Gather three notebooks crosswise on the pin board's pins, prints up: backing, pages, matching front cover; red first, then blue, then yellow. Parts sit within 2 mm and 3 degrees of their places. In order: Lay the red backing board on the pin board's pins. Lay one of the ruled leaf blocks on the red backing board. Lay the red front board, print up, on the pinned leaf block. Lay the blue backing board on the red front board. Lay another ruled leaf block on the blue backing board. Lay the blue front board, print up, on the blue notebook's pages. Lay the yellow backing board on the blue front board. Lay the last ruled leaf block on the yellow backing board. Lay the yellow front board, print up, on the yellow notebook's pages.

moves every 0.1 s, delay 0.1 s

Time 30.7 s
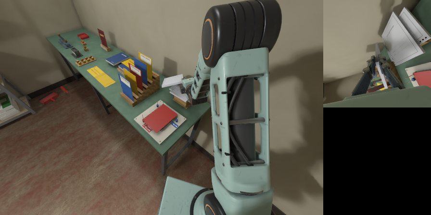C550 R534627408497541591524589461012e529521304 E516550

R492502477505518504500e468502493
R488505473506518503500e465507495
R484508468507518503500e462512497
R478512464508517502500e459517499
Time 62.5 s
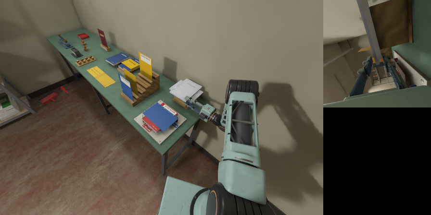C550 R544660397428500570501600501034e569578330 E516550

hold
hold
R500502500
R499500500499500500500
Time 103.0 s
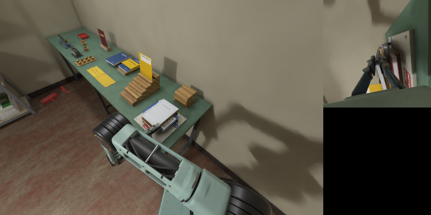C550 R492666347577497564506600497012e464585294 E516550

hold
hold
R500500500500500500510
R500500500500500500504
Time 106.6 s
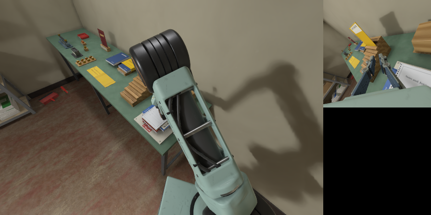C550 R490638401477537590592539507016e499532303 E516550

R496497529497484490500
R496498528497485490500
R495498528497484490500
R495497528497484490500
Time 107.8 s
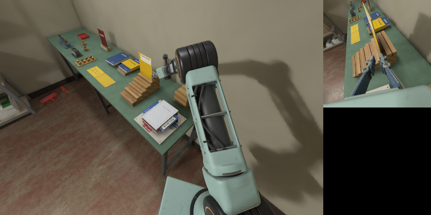C550 R485635436449562559578505563016e520545321 E516550

R498499513499492495500
R499500506
hold
hold
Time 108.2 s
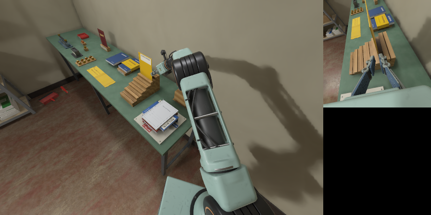C550 R484634442447568551570500572016e519553325 E516550

hold
R494509508500501500512
R487517515
R484522517
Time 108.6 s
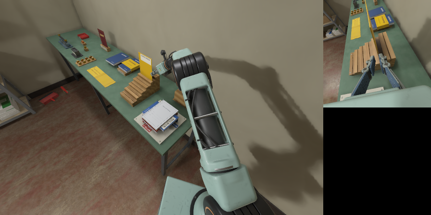C550 R484635443447568552570500572016e519555326 E516550

R487517514
R493509508
hold
hold
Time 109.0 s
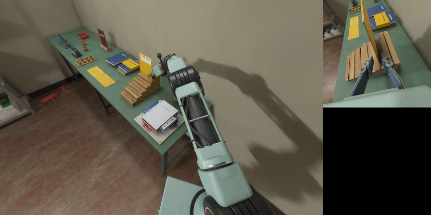C550 R478643449448568551570500571028e517567330 E516550

hold
R500500500500500500472
hold
hold
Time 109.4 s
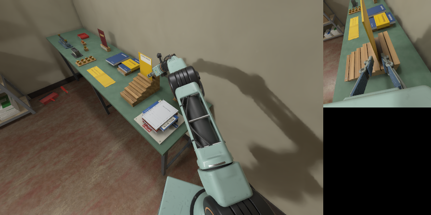C550 R478643449448568552570500571027e517567330 E516550

hold
hold
hold
R501498499
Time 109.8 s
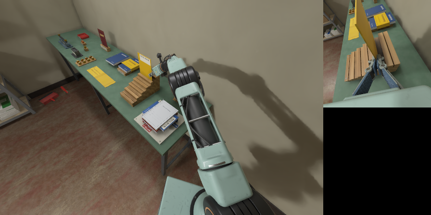C550 R478643449448568552570500571001e517567330 E516550

R503485495499501502500
R504472491497501505500
R505471483493501510500
R505481476489502514500
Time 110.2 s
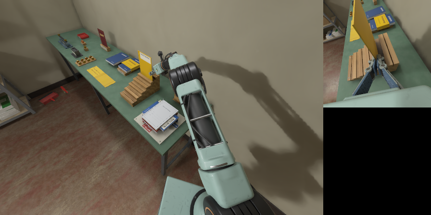C550 R480637447447567552571503570001e518562328 E516550

R506489472487502515500
R508494470486502515500
R509498468486501514500
R509501467485501513500
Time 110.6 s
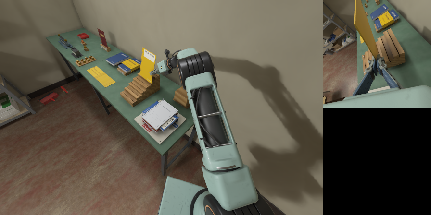C550 R482631438436563543570526566001e524553326 E516550

R510504465485501514500
R510506464485500514500
R511509463485500513500
R511510463485500512500
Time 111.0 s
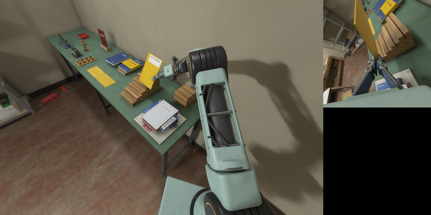C550 R486632421423556531562556555001e531548325 E516550

R510511462485500512500
R511512461484500513500
R512514460484499513500
R512515460484499512500
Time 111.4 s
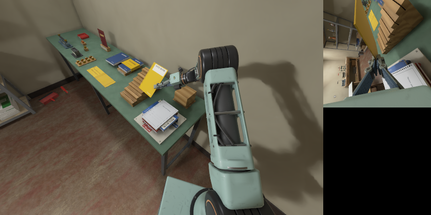C550 R491637405414547520551577539001e537548325 E516550

R511515459484499512500
R512515459485500512500
R512515459485500513500
R512515458485499513500
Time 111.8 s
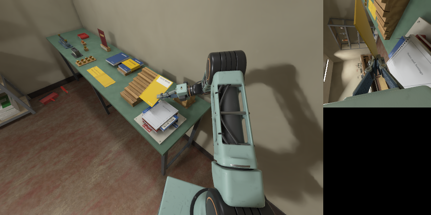C550 R497643388407534510536591520001e545552327 E516550

R513516458485499512500
R513516458485500512500
R511514463488500510500
R509511471491500508500
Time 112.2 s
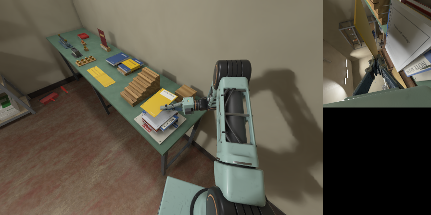C550 R502650369402518505518598498001e553560329 E516550

R505506483495499505500
hold
hold
R500501500500500499500
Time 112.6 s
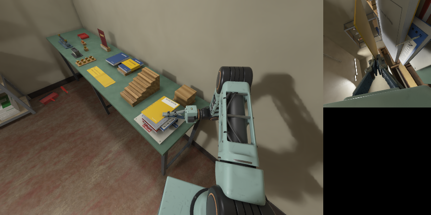C550 R505653361401510503510599490001e557565330 E516550

hold
R500500500
hold
hold
R498504503
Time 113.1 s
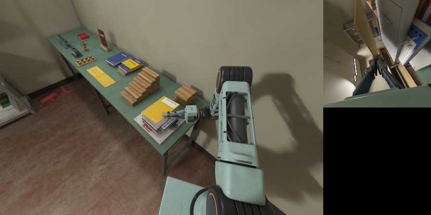C550 R505653361401511503511599490001e557565330 E516550

R497509504
R498510503
R499509501500500499500
R500510500
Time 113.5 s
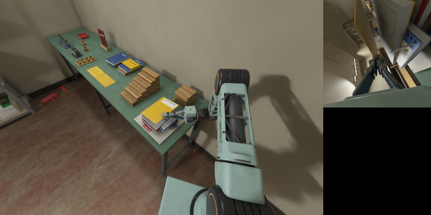C550 R504657362401511503510599490001e557568331 E516550

R500512500
R500512500
R500511501
R500507501
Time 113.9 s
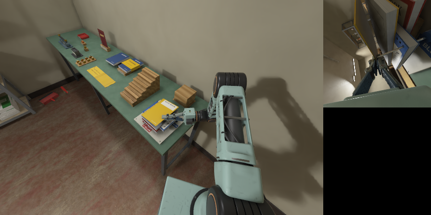C550 R504662362401512503511599490001e557572332 E516550

hold
hold
hold
R499500501500501500510
R499500501500501500507
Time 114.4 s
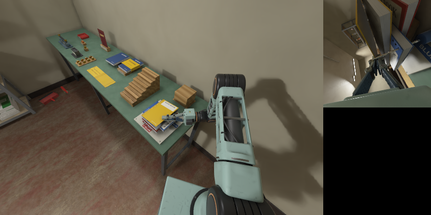C550 R504663362401511502511599490001e557573332 E516550

hold
hold
R505500497
R512500494
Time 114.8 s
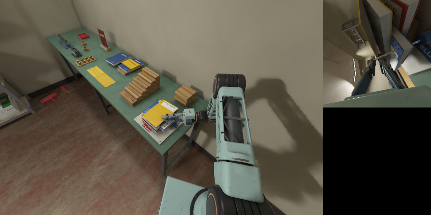C550 R504663362401511503511599489013e557573332 E516550

R518498492
R520495491
R518490491
R514484493
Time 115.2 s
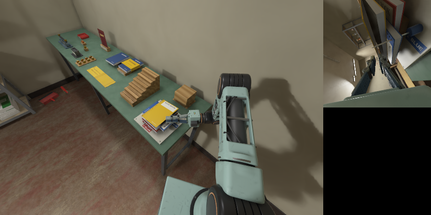C550 R510662359401512503511599489013e560572331 E516550

R509486496
R504493498
hold
hold
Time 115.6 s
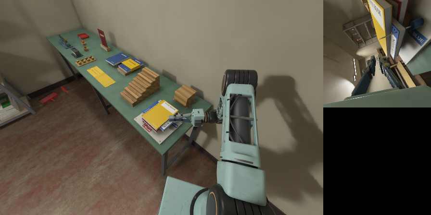C550 R515657357401512503511599489013e562568330 E516550

R506490500500500495540
R513480500499500490540
R517472499499500486540
R518471499499499485540
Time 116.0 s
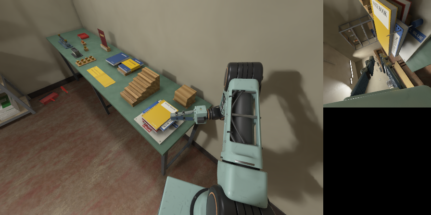C550 R518651357402521504521597489028e561560328 E516550

R516475500500499487536
R513482499500499491500
R507489500500500495500
hold
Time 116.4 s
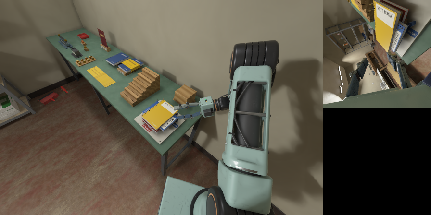C550 R524642357407537503537592489070e556543321 E516550

hold
hold
hold
hold
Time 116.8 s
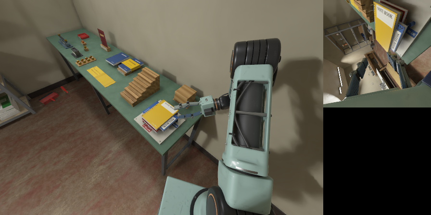C550 R525641357408539503538592489070e555541320 E516550

hold
hold
hold
hold
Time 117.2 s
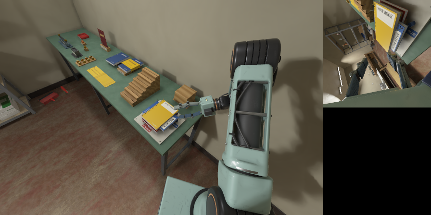C550 R525641357408538503538592489070e555541320 E516550

hold
hold
hold
hold
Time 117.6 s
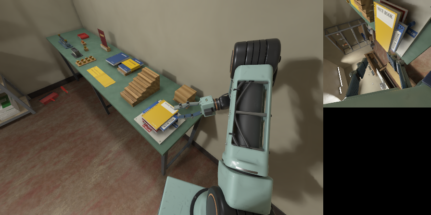C550 R525641357408538503538592489070e555541320 E516550

done
